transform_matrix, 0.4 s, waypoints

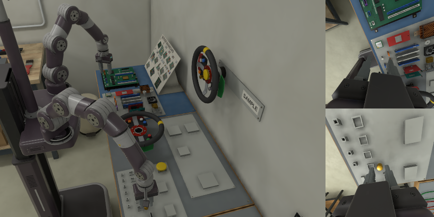R 386 -508 904, 1 0 -100, 100 0 1, 31. L 333 391 1063, 1 0 -100, 87 -50 1, 46. Base. Camera 247 -1178 1951, 23 76 -61, 96 -28 2
right matrix: 0.002 1.000 0.009 0.386 1.000 -0.002 0.000 -0.508 0.000 0.009 -1.000 0.904; gripper: 0.031
left matrix: 0.501 0.865 0.008 0.333 0.865 -0.501 0.003 0.391 0.007 0.005 -1.000 1.063; gripper: 0.046
base: 0.000 0.000 0.000

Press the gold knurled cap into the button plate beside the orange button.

right matrix: -0.001 1.000 0.008 0.385 1.000 0.001 0.000 -0.508 0.000 0.008 -1.000 0.891
